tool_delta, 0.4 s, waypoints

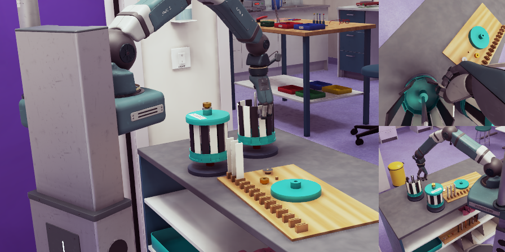R 214 465 1918, -16 80 58, 21 60 -77, 0, tips 20 51 119, 22 58 98, 4 61 103. Base. Camera 628, -2 25 97, 100 6 0

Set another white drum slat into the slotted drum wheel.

R477496504499533545501t501505498i500500500m500499500 B500500500
